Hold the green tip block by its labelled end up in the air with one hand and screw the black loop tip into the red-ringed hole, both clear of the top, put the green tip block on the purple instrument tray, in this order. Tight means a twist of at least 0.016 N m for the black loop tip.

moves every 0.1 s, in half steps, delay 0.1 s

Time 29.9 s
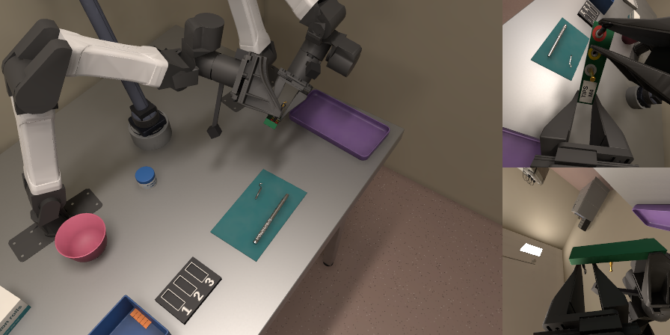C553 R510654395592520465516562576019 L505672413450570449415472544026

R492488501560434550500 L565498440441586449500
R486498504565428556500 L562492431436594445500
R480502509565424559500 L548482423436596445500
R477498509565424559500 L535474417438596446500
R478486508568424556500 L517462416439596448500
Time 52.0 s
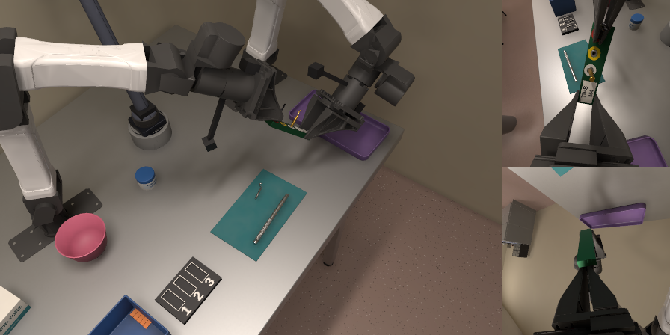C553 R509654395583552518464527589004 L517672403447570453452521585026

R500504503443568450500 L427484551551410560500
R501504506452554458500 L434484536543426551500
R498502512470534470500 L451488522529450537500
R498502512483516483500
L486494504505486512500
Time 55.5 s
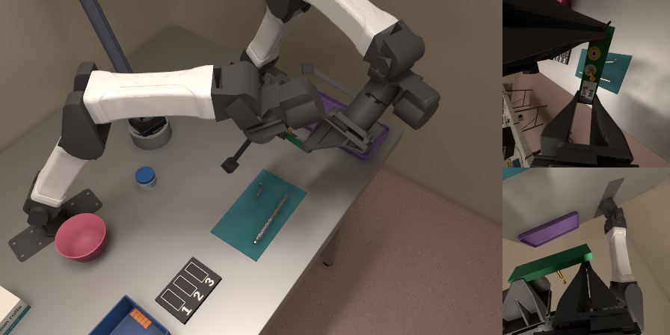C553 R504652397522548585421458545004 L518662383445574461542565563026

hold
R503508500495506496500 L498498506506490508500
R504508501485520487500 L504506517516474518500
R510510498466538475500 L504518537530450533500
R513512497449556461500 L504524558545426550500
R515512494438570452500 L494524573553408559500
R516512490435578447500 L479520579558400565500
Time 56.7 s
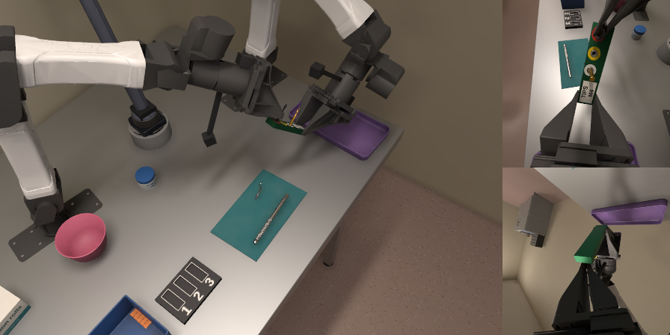C553 R510653395590544503478539590003 L514673406448570451438508578026

R497514500451558459500 L431480537542428550500
R498510506466538472500 L450482523526450537500
R496508505480520486500 L467488512512474523500
hold
hold
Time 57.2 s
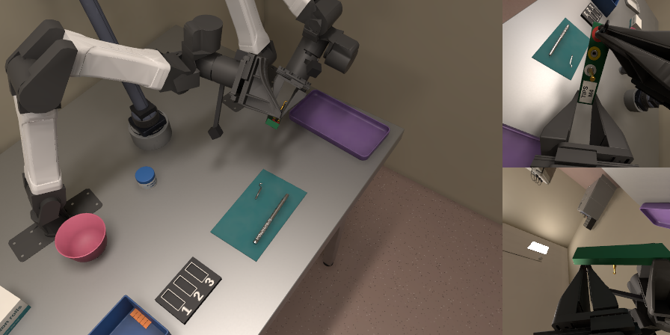C553 R510654395589512457526564572004 L503670414452570448413466535026

L493492499498498506500
R497508500497500500523
L491494498
hold
R500506500499502502500
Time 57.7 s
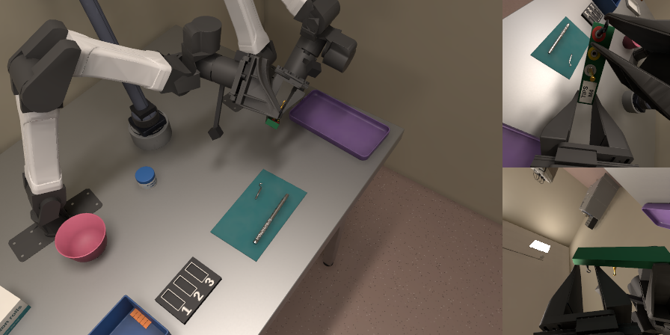C553 R510654395589511457527565571026 L502670414451570448413465534026

hold
hold
R496500505
R491496511 L495490496496500502500
R485488511499502502500 L501492498497504497500
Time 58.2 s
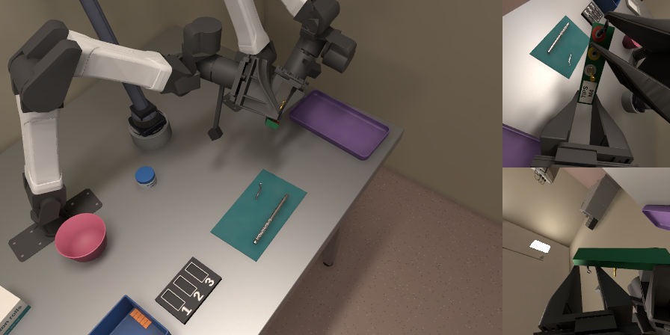C553 R509654395589511456527565571026 L502671414451570448413464533026

R479480503499504504500 L510496500496508489500
R474472484499506507500 L527498502496518476500
R473468457500510510500 L546500504498526462500
R474472437499512514500 L562502507498534452500
R476480413499516517500 L569504513499542445500
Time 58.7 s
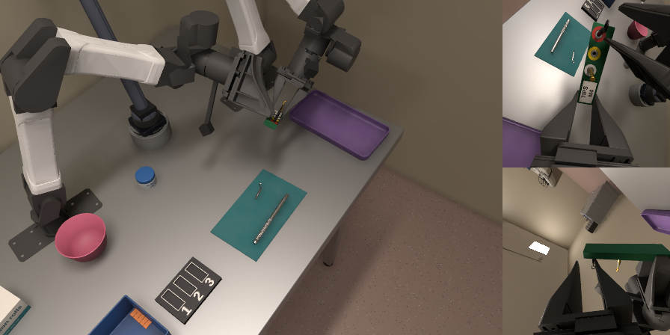C553 R506652394587514453526568569026 L505671415454575451412472539026

R476490397499516520500 L573502516500550443500
R476498394502516523500 L575498515503554443500
R476508394505516522500 L575490513502558444500
R477518398508516525500 L569482510501560449500
R482524399511516525500 L563478508503564453500
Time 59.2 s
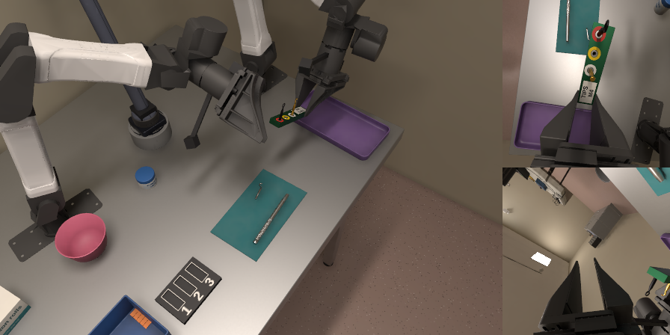C553 R501650375579525444523572566026 L520673419475591466427505568026

R485530402515514523500 L560476506503566458500
R485536402519514524500 L555478506505570463500
R488540402523516522500 L549482504505572468500
R489542403525518520500 L545490506509574474500
R492548406526518522500 L546498507514576480500
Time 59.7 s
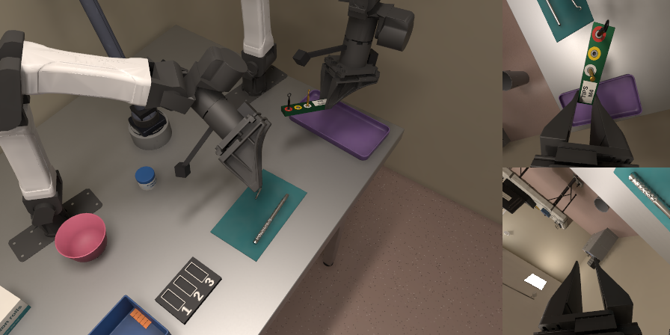C553 R497658351564547440517568571026 L535669421494597478478520595026

R488554407528518523500 L548510511518576484500
R484556409531520523500 L550520515523576491500
R479552413530522520500 L549532519525574495500
R479546418529522519500 L548542524526570500500
R480536429524518515500 L541550523523560503500
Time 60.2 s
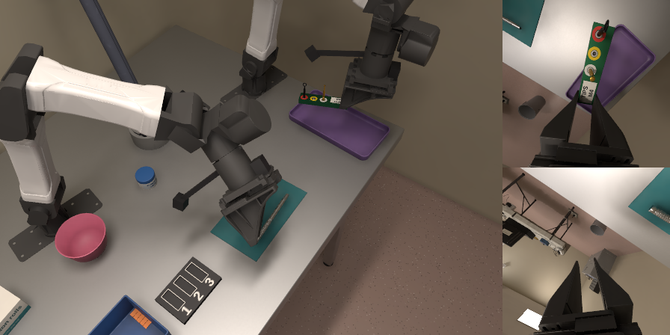C553 R494669332547568443518555581026 L546673424498600494535506594026

R483528445520514511500 L532556521521546507500
R486520463515510507500 L520552514515532504500
L511544506509518502500
R498506490 L503530503
hold
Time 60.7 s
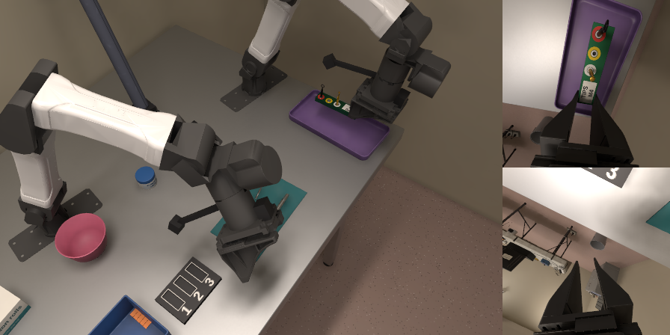C553 R491674321536578449523546586026 L553684427497600508563496578026

hold
hold
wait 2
L496512502503504503500
L501524498503506505500
L504534495503506505500
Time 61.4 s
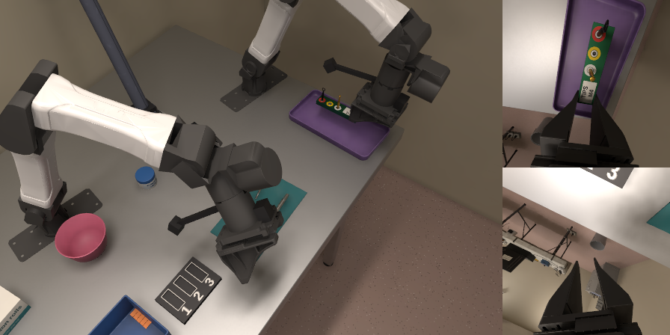C553 R490674320536578449523546586026 L553686427498600508563495577026

L504540495503506503500
L504540495502506501500
L501538498
L499534502
L495528503
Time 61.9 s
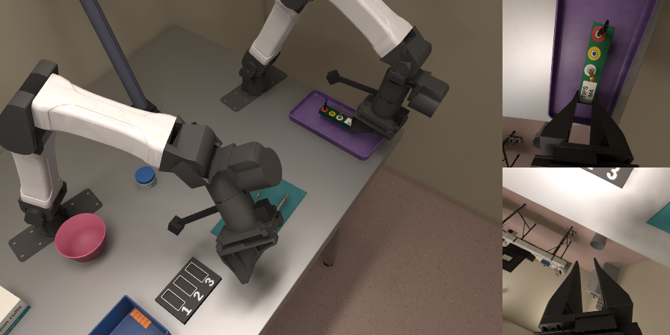C553 R490674320536578449523546586026 L555694426497600509566496575026

L493520502
L495514503
L495510503
hold
hold
L493504505503502503515
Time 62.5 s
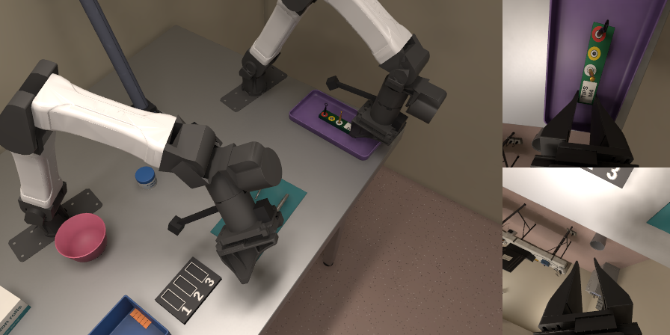C553 R490674320536578449523546586026 L555698425497600509566495575026

L493502505
L495502503
L495500503
L496492502
L497480500
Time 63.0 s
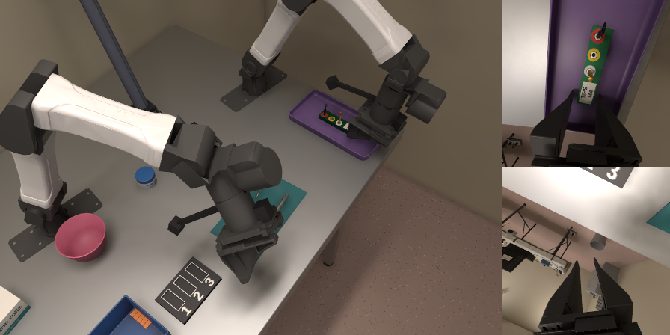C553 R490674320536578449523546586026 L555697426496599509567495574041

L503458497
L505434494
L506412492498500499500
L504404493
L502414494
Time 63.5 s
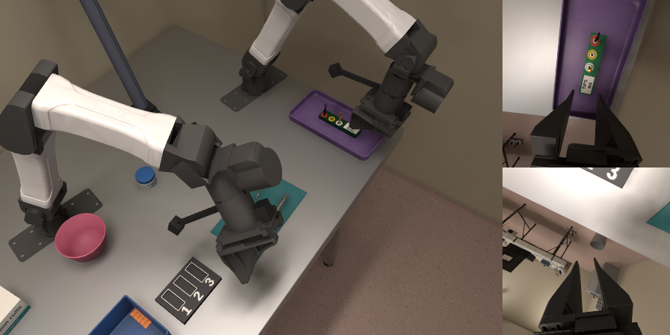C553 R490674320536578449523546586026 L555686425495599510567496574041

L501432496
L500458497
hold
hold
hold
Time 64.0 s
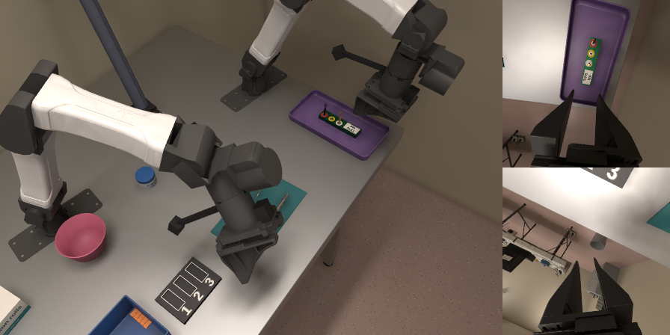C553 R490674320536578449523546586026 L555676425495599510567496574041

hold
hold
hold
hold
hold
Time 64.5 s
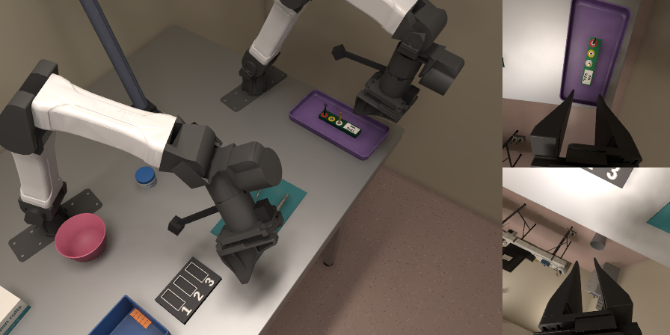C553 R491674320536578449523546586026 L555676425495599510567496574041

hold
hold
hold
hold
hold
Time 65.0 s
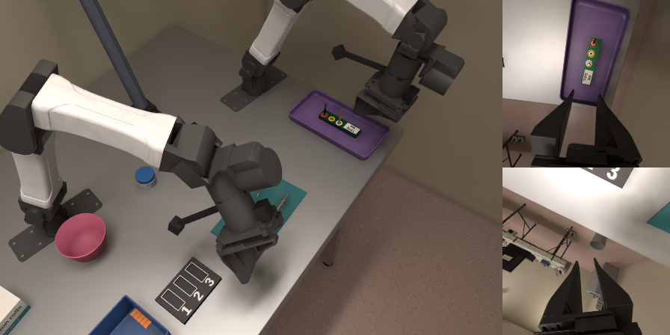C553 R491674320536578449523546586026 L555676425495599510567496574041

done
